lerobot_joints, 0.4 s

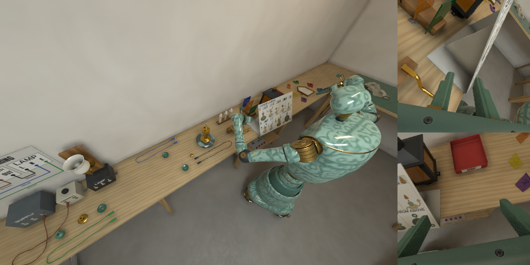R joints -41 58 83 120 119 -103 31, 337 -555 306, 64 1 -77, 1 -100 -1, 110. L joints 50 37 -36 94 127 -90 2, 507 108 183, -1 -84 -54, -85 -27 44, 31. Torso joints 319. Base. Camera 46 922 1048, 53 -34 -78, -55 -84 -1
{"right_j1.pos": -41.0, "right_j2.pos": 58.5, "right_j3.pos": 82.5, "right_j4.pos": 120.3, "right_j5.pos": 118.9, "right_j6.pos": -103.0, "right_j7.pos": 31.0, "right_grip.pos": 100, "left_j1.pos": 50.0, "left_j2.pos": 36.7, "left_j3.pos": -36.4, "left_j4.pos": 93.6, "left_j5.pos": 126.8, "left_j6.pos": -89.7, "left_j7.pos": 1.8, "left_grip.pos": 28, "t1.pos": 319.1, "forward.pos": 0.0, "left.pos": 0.0, "turn_left.pos": 0.0}

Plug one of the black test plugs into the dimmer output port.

{"right_j1.pos": -41.0, "right_j2.pos": 58.5, "right_j3.pos": 82.6, "right_j4.pos": 120.3, "right_j5.pos": 118.8, "right_j6.pos": -103.0, "right_j7.pos": 31.1, "right_grip.pos": 100, "left_j1.pos": 41.1, "left_j2.pos": 46.3, "left_j3.pos": -30.4, "left_j4.pos": 105.8, "left_j5.pos": 112.8, "left_j6.pos": -75.8, "left_j7.pos": 10.1, "left_grip.pos": 28, "t1.pos": 319.1, "forward.pos": -0.1, "left.pos": -0.2, "turn_left.pos": 0.0}
